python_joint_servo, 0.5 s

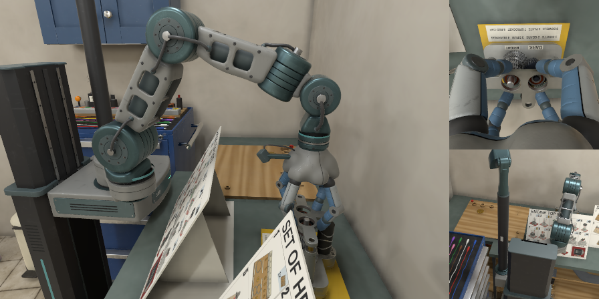R joints 53 -47 24 94 0 62 -50, 568 -177 945, 0 0 -100, 72 70 0, 61, tips 0 -39 156, 39 0 157, 0 41 157, -41 0 157. Torso joints 573. Base. Camera 447 -700 1292, -10 93 -36, 99 11 0
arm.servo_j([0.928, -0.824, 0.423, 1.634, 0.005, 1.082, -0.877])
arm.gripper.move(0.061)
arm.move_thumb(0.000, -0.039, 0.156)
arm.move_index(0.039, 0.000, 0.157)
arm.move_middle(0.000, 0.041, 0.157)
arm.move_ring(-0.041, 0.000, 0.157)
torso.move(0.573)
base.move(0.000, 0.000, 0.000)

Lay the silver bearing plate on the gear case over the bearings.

arm.servo_j([0.929, -0.825, 0.446, 1.647, 0.004, 1.049, -0.879])
arm.gripper.move(0.047)
arm.move_thumb(0.000, -0.021, 0.150)
arm.move_index(0.012, 0.002, 0.146)
arm.move_middle(-0.002, 0.010, 0.145)
arm.move_ring(-0.011, 0.002, 0.145)
